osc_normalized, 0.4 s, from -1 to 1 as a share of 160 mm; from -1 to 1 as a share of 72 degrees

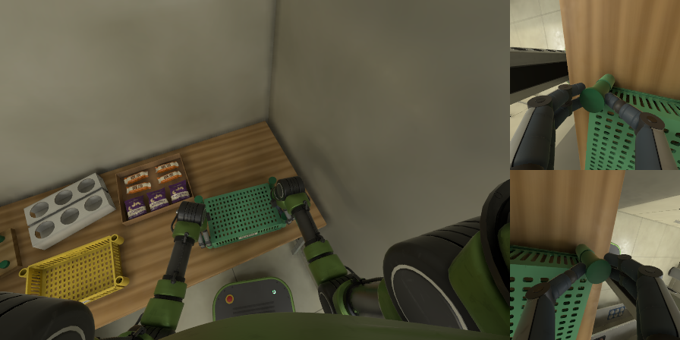R 398 -178 101, -32 -17 -93, -81 -46 36, 26, tips 0 -21 144, 12 21 147, -12 24 146. L 352 150 101, -37 -4 -93, 92 13 -37, 26, tips 0 21 144, 12 -22 147, -12 -22 147. Base. Camera 99 -10 1021, 50 -7 -86, -14 -99 0

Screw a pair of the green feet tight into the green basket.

[0.003, -0.002, -0.003, 0.001, 0.000, -0.015, 0.29, 0.000, -0.063, 0.008, 0.000, 0.059, 0.002, 0.000, 0.059, 0.003, 0.002, 0.001, 0.001, -0.001, 0.000, -0.013, 0.26, 0.000, 0.067, 0.005, 0.000, -0.064, -0.004, 0.000, -0.068, 0.000, 0.000, 0.000, 0.000]
